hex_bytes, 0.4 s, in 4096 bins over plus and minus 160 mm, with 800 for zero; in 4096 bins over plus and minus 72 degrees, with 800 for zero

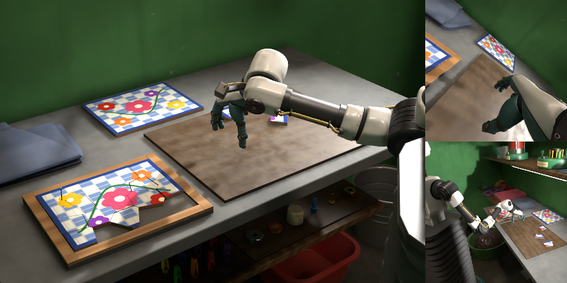R 34 675 1223, -2 100 3, -55 -3 83, 82, tips 15 -2 125, 24 95 125, 6 95 125, -10 40 66, -21 39 59. Base. Camera 1599, 0 49 87, 100 1 0

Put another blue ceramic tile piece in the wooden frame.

28699583380C7F6873259800800800800800800800800800800800800800800800800800800
